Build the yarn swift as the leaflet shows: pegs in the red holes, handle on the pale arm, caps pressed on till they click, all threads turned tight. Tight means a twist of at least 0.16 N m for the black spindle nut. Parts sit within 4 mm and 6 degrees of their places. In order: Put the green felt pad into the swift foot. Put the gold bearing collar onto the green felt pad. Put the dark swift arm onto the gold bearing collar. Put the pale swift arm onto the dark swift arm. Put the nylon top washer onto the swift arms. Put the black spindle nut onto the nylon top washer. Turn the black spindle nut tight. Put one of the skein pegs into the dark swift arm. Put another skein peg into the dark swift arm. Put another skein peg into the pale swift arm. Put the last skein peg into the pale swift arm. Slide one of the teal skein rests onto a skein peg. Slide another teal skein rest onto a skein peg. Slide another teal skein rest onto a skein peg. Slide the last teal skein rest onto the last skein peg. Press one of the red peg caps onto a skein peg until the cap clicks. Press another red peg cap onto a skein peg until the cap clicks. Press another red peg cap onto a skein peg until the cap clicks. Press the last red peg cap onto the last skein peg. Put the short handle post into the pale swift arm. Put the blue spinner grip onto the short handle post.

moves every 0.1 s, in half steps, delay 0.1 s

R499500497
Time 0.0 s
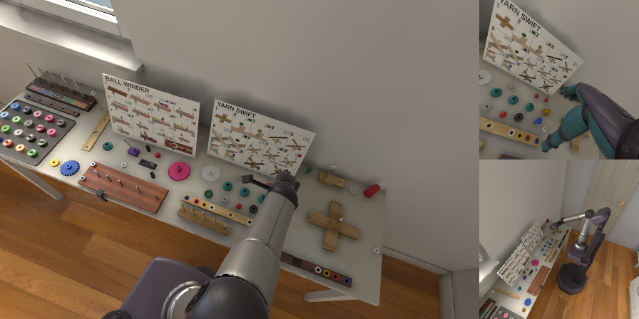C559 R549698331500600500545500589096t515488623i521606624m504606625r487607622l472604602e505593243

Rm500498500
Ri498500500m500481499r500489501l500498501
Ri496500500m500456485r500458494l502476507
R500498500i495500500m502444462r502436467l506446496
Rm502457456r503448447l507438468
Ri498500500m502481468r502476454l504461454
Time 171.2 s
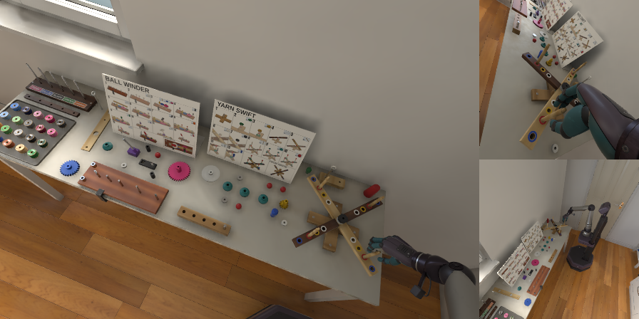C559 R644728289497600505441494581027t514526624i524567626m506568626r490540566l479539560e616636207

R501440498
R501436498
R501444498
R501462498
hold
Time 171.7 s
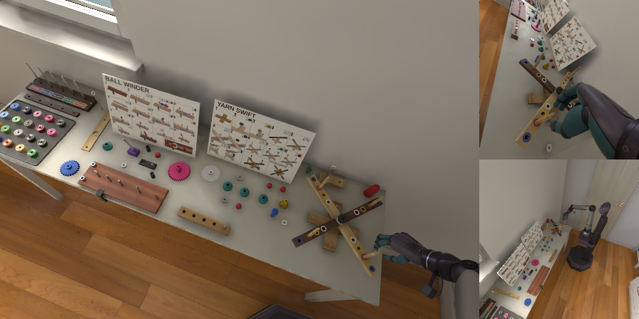C559 R644717289497600505441494581027t514526624i524567626m506568626r490540566l479539560e612635204

hold
R498496499
hold
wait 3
Rt500496501i499506501m500496497
Rt500485502i497518502m499484486
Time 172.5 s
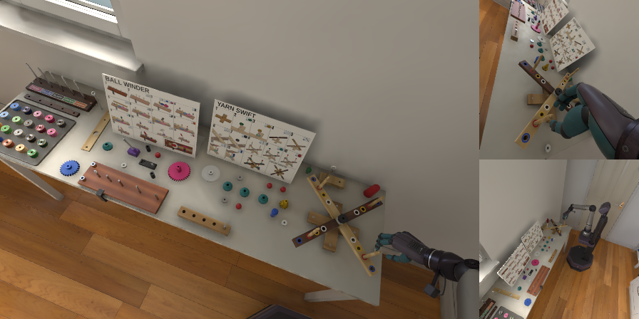C559 R644716289497600505441494581027t514526624i524567626m506568626r490540566l479539560e611635204

Rt500472501i497530501m499479469
Rt501469498i494530497m500481459
Rt501476496i494521495m501492465
Rm501497483
Rm501499494
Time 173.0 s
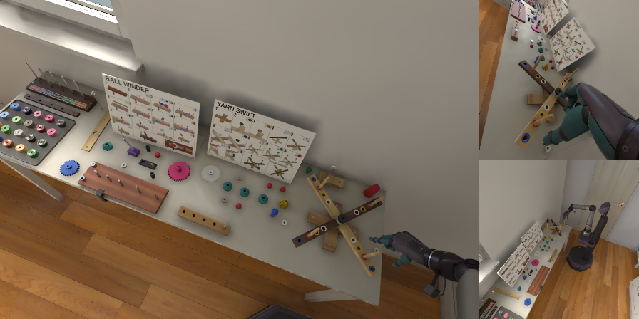C559 R644716289497600505441494581062t515494625i518599626m505544583r490540566l479539560e611635204

Rm500500496
Rt500499500
hold
Rt500504501i500498500
R494490503499502502500t500518501i500489500
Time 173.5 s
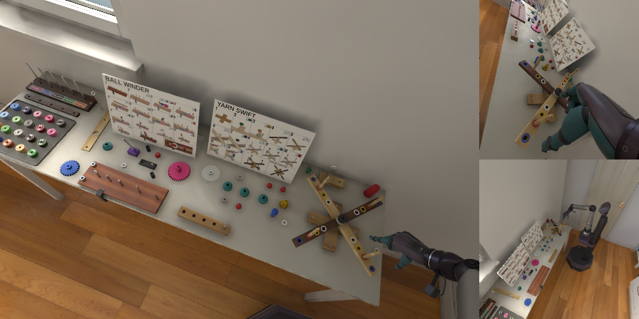C559 R644716289497600505441494581070t515488623i516601625m506544574r490540566l479539560e611635204

R485476510t500517501
R458472528497506505500t500514501
R427478550494508506500t500507500i500492499
R399490568492512509500t500507500i500495500
R386500579491514511500i500494500
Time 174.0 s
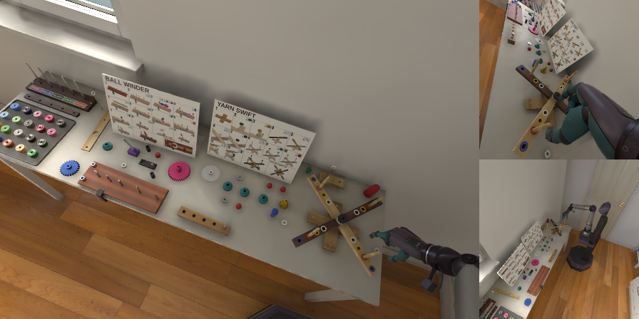C559 R638712293495600503443494582045t515507624i516589625m506544574r490540566l479539560e610635204

R379506584490514513500t500503500
R377508586490514513500t500506500i500493500m500500498r500500498l500500498
R376510585490514513500t500499500i500499500m500500501r500499500l500501500
R376510585492516514500t500504500i500495500m500500499r500500499l500500499
R376510585493516512500t500499500i500501500m500500501r500500501l500500501
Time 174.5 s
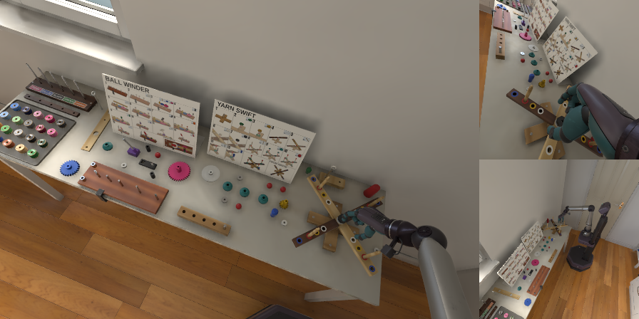C559 R615713310487599497452497588033t515514624i516580625m506544573r490540565l479539559e612636210

R376510585493516512500
R376510585493516512500t500498500
R377510583494516515500
R379510584494516515500
R379510584494516515500
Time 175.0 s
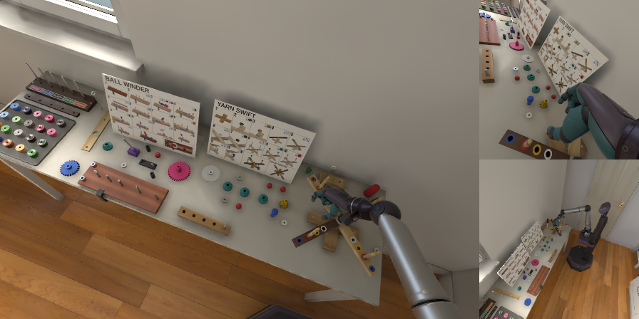C559 R590716327478597492462498592035t515512624i516581625m506544574r490540566l478539560e614639223

R379512584494514515500
R379514584494514515500
R384532578496514514500
R393554571497514512500
R414586556497512510500
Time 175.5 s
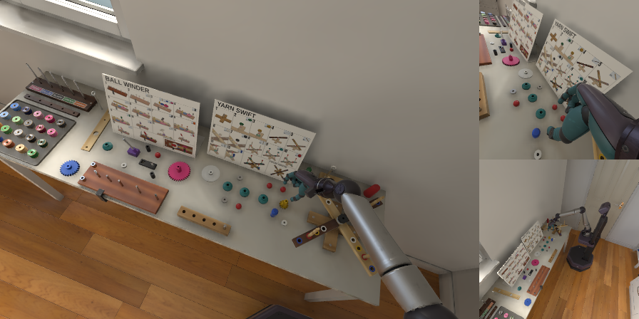C559 R565719344467594490471500596035t515512624i516581625m506544574r490540566l478539560e609646240

R441614537498508508500
R467632520
R486640508
R496628500
R501608498
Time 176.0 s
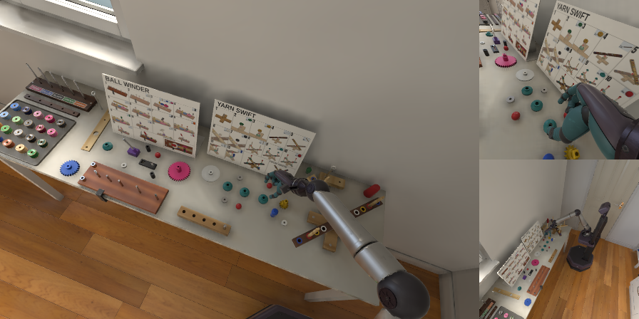C559 R553740352462592490476501597035t515512624i516581625m506544574r490540566l478539560e606656255

R502574497
R502540497
hold
hold
hold
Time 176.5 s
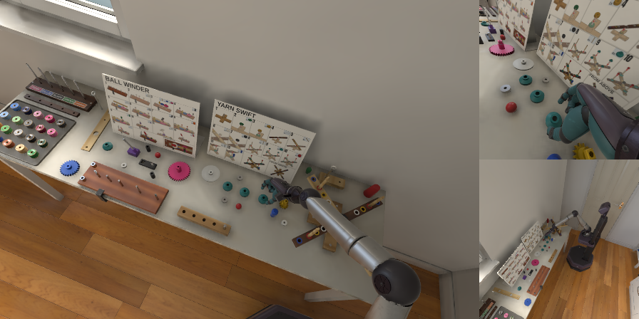C559 R553755352462592490476500597035t515512624i516581625m506544574r490540566l478539560e609662261

hold
R503512499
R503528499
R503544499
R501552498
R501548498
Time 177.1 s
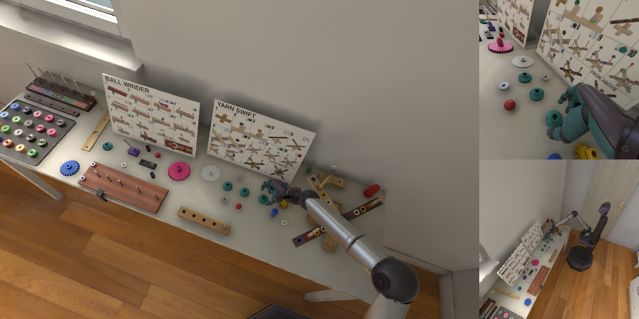C559 R553759353462592490476500597035t515512624i516581625m506544574r490540566l478539560e609664262

R501538498
R501522498
hold
Ri499500500
Rt499506500i499495500
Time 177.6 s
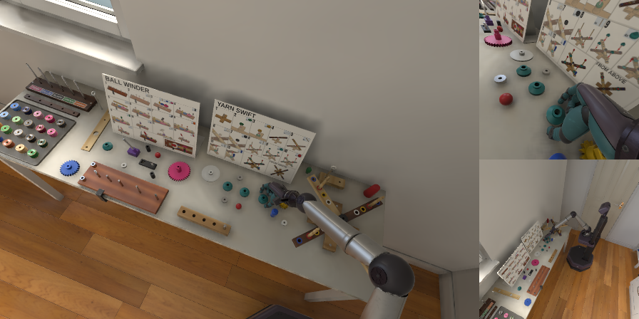C559 R553766353462592491476500597035t516512624i516581625m506544574r490540566l478539560e611668265

hold
Rt500505500
Rt499505500i500495500
Ri500495500
Ri500495500
Rt499505500i500495500
Ri500495500
Rt499505500i500495500
Rt499505500i500494500
Rt499505500i500494500
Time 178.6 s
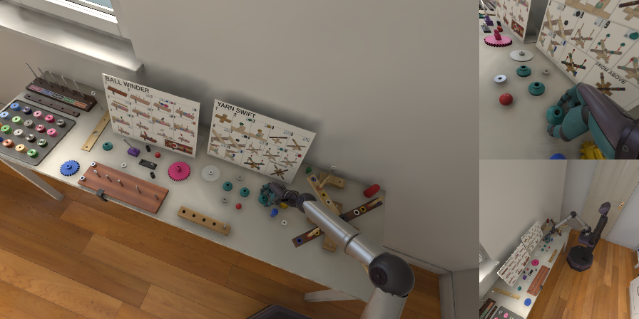C559 R553765353462592491476500597027t516517625i515574626m506544574r490540566l478539560e611668265

Rt499502500i500493500
Rt499504499i500495499
Rt499507498i500492498m500500497r500500497l501500498
Rt499507499l501500497
Rt499508499i500492499m500500497r500500497
Ri501492499m500500497r500500497l500500497
hold
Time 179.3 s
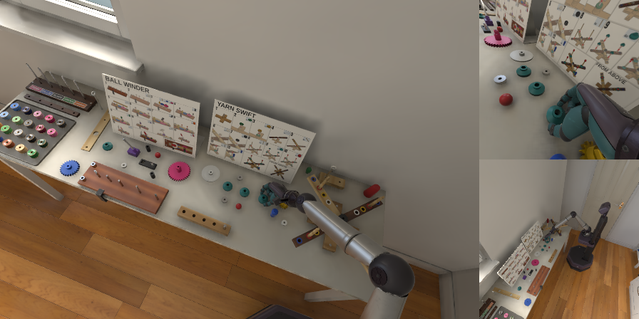C559 R553765353462592491476500597024t516519624i515572626m506544571r490540563l479539557e611668265

Rm500500497r500501497l500501498
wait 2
R500496496
R500484496
R500460496
R501432498t501506500i500493499m500500499r500501499l500501499
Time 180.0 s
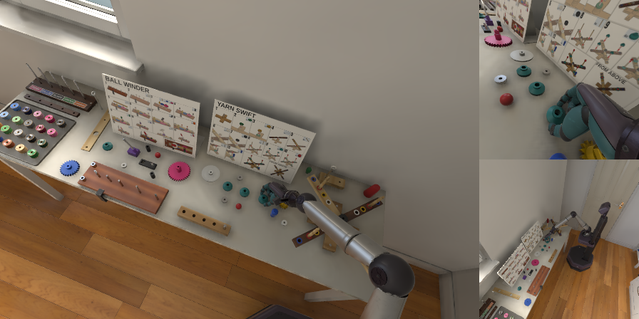C559 R553765353462592491476500597024t515519624i515572626m506544567r490541560l479540555e611667265

R501402498i500494499r500501500
R503380499m501500500
R501364498m500500501l501499501
R504358498r500500501
R515356495500502500500
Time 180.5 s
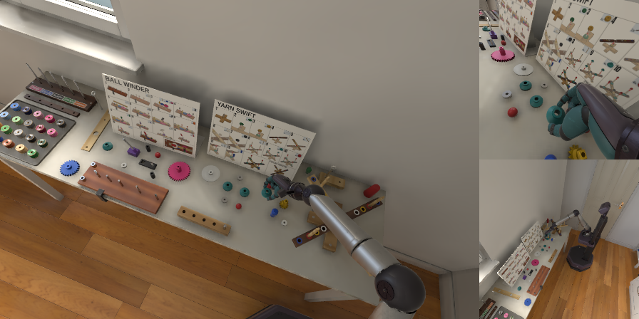C559 R553744353462592491476500597024t516518625i515572626m506544567r490542560l479540554e608659258

R534362494
R565380492
R595402489500504500500
R619432487500504500500
R632456485500506500500
